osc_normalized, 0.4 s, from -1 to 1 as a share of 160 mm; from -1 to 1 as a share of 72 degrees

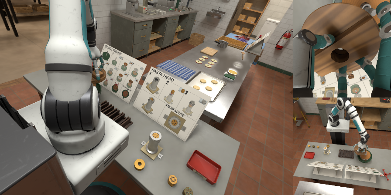R 415 382 253, 0 -1 -100, 100 -6 0, 50, tips 0 -36 146, 89 -29 145, 18 26 146, -18 26 146, -89 -29 145. Base. Camera -87 -278 739, 68 37 -63, 57 -81 14

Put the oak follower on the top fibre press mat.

[-0.010, 0.478, -0.062, 0.004, -0.003, 0.009, 0.56, 0.000, 0.000, 0.000, 0.000, 0.000, 0.000, 0.000, 0.000, 0.000, 0.000, 0.000, 0.000, 0.000, 0.000, 0.000, 0.000, 0.000, 0.000]
